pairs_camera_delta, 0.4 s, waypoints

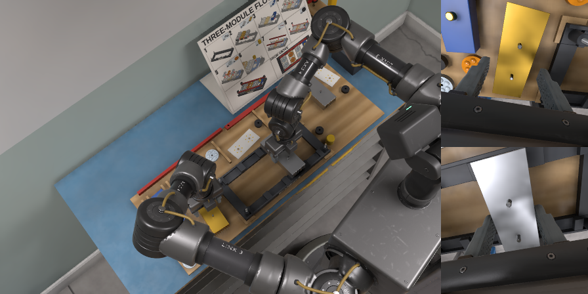R 196 19 1554, 8 44 90, 77 -60 22, 56. L -41 180 1500, 9 44 90, 83 -52 17, 69. Base. Camera 1499, -9 -43 -90

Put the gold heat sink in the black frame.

R: position x=+0 y=+3 z=+7 rotation rx=+0.0 ry=-0.1 rz=+0.4 grip=-10 | L: position x=+1 y=+0 z=+0 rotation rx=+0.0 ry=+0.0 rz=+0.2 | base forward=+0 left=+0 turn_left=+0.0
